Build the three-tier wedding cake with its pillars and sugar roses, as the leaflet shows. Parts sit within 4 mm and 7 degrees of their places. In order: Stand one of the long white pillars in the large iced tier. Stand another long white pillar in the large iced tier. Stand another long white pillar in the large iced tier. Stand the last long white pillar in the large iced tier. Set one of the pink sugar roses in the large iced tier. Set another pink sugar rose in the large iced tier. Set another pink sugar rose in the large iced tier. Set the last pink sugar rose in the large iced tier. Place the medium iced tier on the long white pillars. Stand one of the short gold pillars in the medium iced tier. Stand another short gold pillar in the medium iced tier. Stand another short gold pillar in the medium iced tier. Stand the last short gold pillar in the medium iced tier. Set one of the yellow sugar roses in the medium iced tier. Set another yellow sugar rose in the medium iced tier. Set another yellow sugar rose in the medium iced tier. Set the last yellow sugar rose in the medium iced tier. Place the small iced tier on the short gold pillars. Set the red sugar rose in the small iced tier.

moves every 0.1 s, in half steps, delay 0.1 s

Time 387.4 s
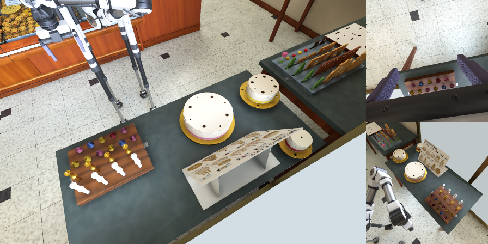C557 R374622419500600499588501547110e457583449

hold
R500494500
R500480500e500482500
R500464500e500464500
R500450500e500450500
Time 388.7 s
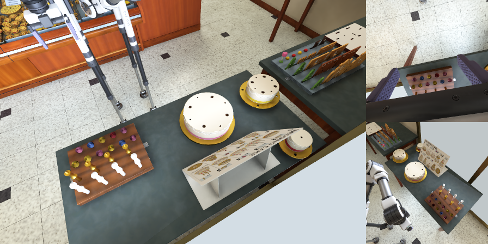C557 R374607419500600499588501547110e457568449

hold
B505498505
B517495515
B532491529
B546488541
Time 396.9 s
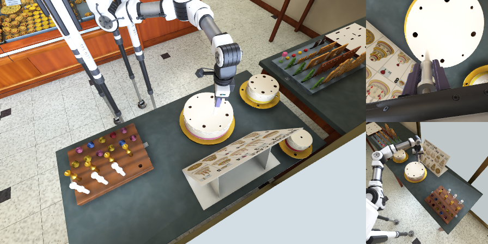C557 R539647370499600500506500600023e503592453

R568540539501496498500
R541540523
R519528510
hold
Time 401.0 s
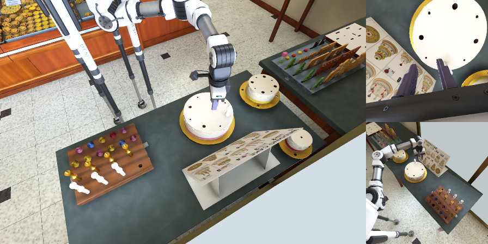C557 R526645362500600500499500600037e502589449

R397514442500496500500
R397516442
R399516443500498500500
R399516443500498500500
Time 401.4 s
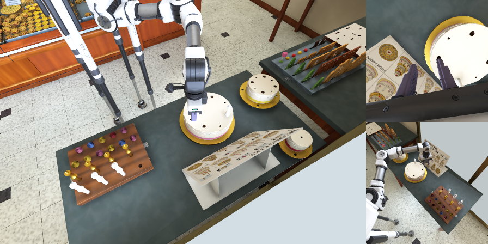C557 R505647350500600500497500600037e500589440

R397514442500498500500
R397514442500496500500
R399514441
R399516441
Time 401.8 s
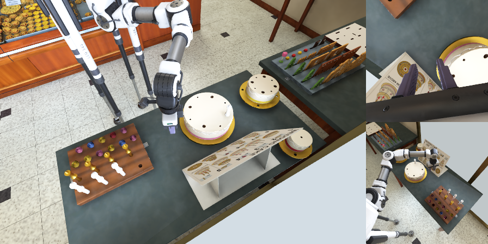C557 R485650339500600500495500600037e496589428

R397516442498498500500
R397516443
R397516443500496500500
R399516441500496500500
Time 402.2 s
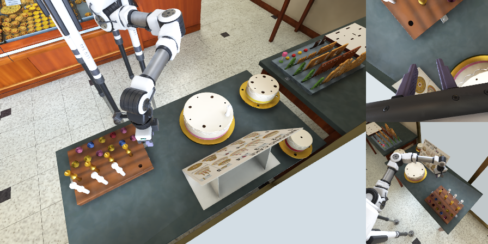C557 R464653327500600500494500600037e489591414

R397518442500496500500
R399520443
R402522446500498500500
R418524455
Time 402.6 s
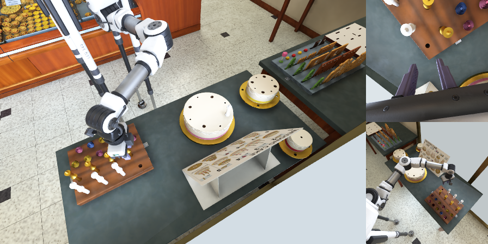C557 R443657316500600500491500600037e476593399

R440524466498498499500
R468516481
hold
hold
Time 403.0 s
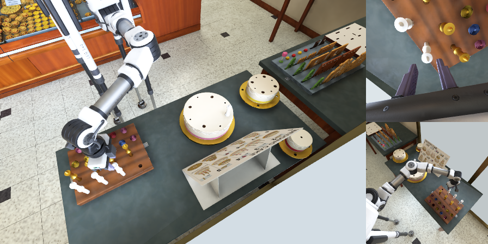C557 R430661309500600500490500599037e467596391

hold
hold
R500518500
R500540502
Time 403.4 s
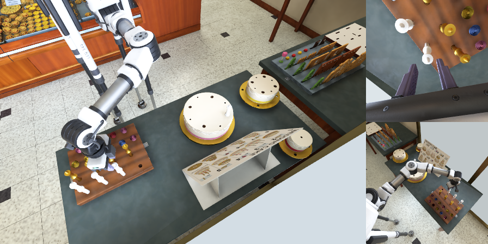C557 R430661308500600499490501599037e467596391

R499566502
R499576502
R498574500
R500564500500500500484
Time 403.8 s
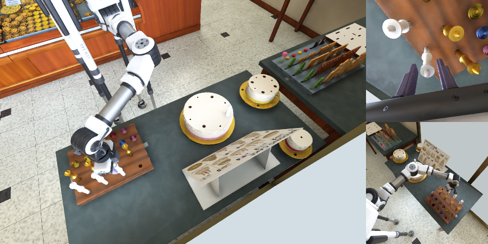C557 R429674309500600500490500599037e467602390

R500546500
R500532502
R500516500
hold
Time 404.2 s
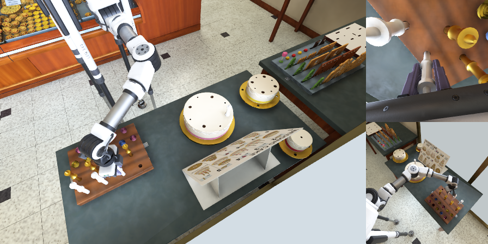C557 R429682309500600499490501599024e466607390

R500508500502500500490
R500508500502500500490
R500508502500500500490
hold
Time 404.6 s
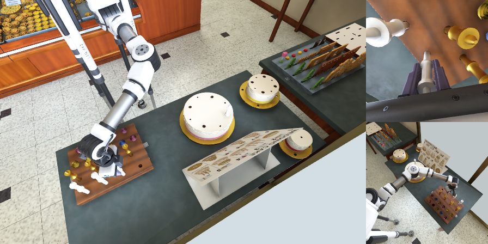C557 R429682309500600500490500599023e466607389

R500494500
R500470500
R502434500
R505402505
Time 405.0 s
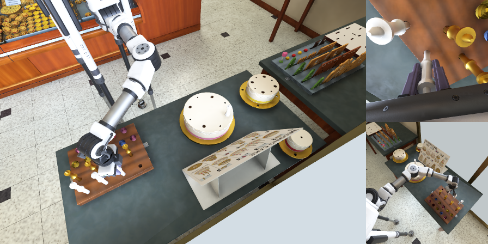C557 R429679309500600500490500599023e466606390

R513388511500498500500
R521388519
R535396530502496501500
R548408544
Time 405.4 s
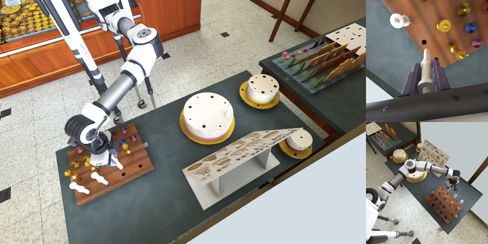C557 R433657312500600499489501599023e470595393

R561424555500496500500
R572442564500496500500
R578460571
R583474576
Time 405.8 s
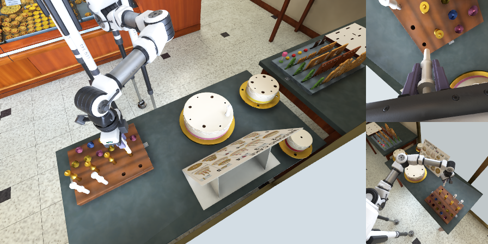C557 R445643323500600499486501599023e480586404

R584488578502498500500
R586498577
R586506577500496502500
R586508579
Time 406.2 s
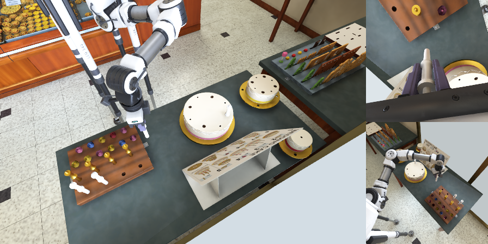C557 R463640339500600500485500599023e491583422

R584508580
R584506578502498500500
R584508578
R586508577502498500500
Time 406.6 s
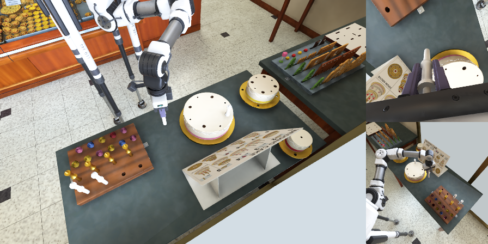C557 R480642355500600500483500599023e499584441

R586508579500498500500
R586508577500496500500
R584508578
R584508578
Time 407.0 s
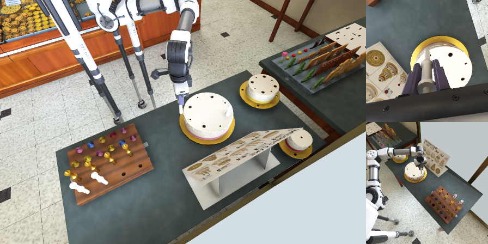C557 R497644370500600499481500598023e502585459

R584508580502498500500
R584510580
R584512578500496500500
R584516578500496500500
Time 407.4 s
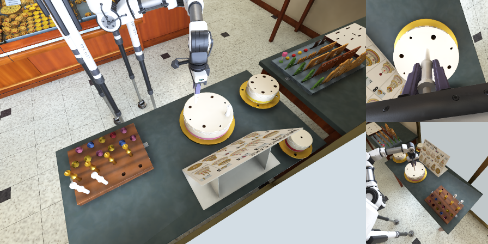C557 R514645386500600500480500598023e502587474

R584522578
R581530576500498500500
R568536563500498500500
R548542544
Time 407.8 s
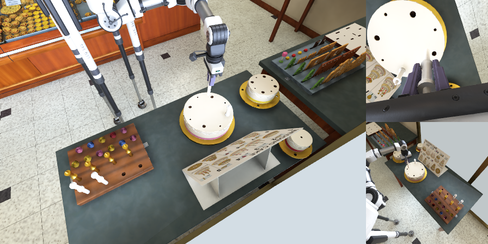C557 R531650402500600500478500598023e501590485

R526534522
R511518510
hold
hold
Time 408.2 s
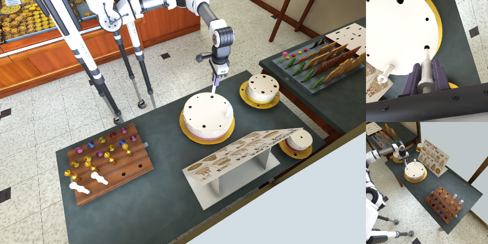C557 R536656406500600500478500597023e500594489

hold
R496516499
R494534500
R496544501
R500544500
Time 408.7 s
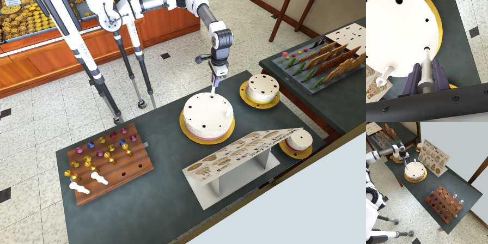C557 R535659406500600500478500597023e501595489

R500554500
R500566498
R500570500500500498500
R500566500
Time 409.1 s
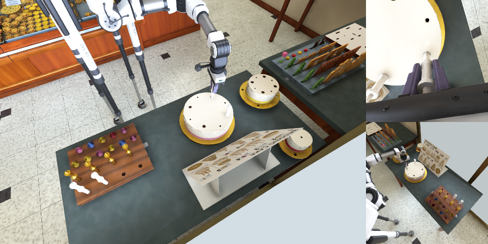C557 R535670406500600500478500597023e501600488

R500550500
R500532498500500500513
R500514498
hold
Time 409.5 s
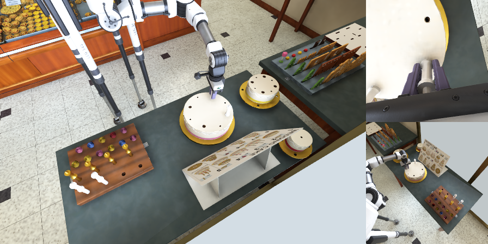C557 R535680406500600500478500597023e501606488

hold
hold
hold
hold
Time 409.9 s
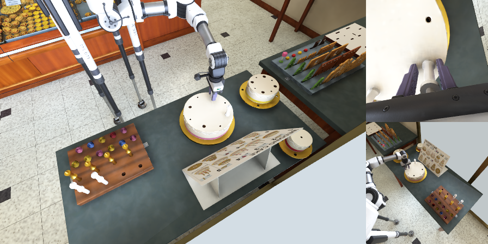C557 R535681406500600500478500597036e501606488

hold
hold
hold
hold
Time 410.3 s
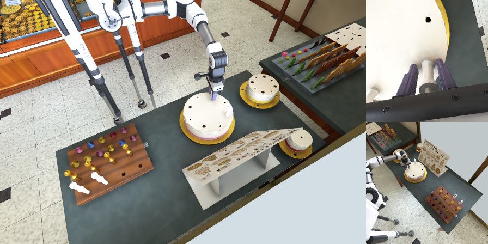C557 R535681406500600499478501597036e501606488

R500474500
R502444500e498478507
R502410500
R500394498500498500500
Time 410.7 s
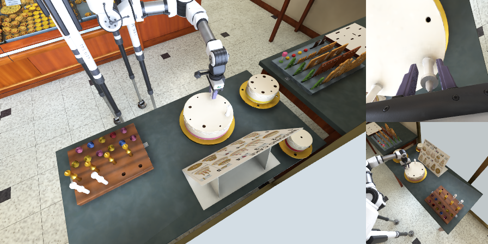C557 R535676406500600499478501597036e501604488

R489386490
R474392478
R452412456500498502500
R433434439500496502500
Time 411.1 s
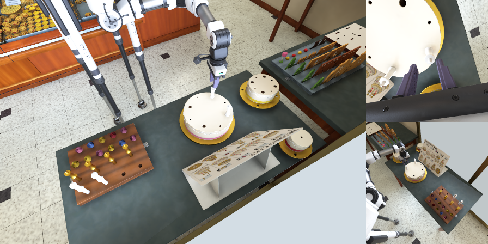C557 R533654404501600499477501597036e500593488

R420460429500496500500
R415478424
R413492423500498500500
R412500421500496500500
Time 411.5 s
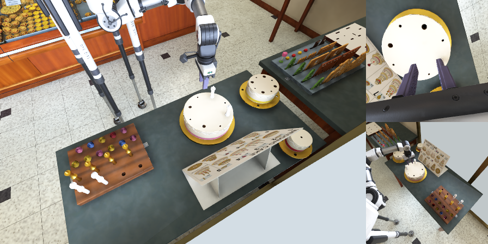C557 R516644389501600500475501597036e502586476

R412508421
R412512421500498500500
R410512422500498500500
R410512422
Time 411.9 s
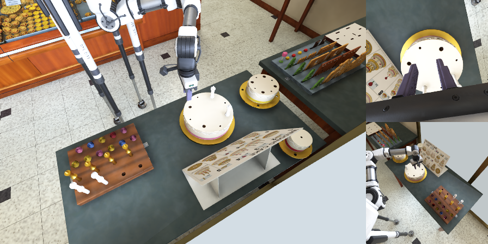C557 R500645375501600500473500596036e503586465

R413512423500498500500
R413514423
R413514423500496500500
R413514423
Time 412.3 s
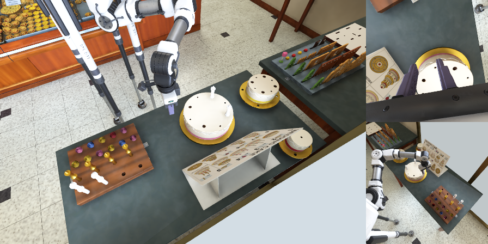C557 R482648359500600500471500596036e501586447

R412512421498498500500
R410512422498498500500
R411514424
R413514423500498500500
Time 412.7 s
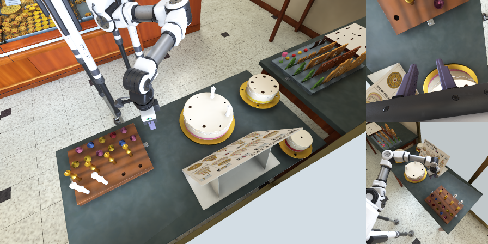C557 R464651344500600500469500595036e495587428

R413514423500498500500
R413514423
R411514424498498500500
R411512424498496500500
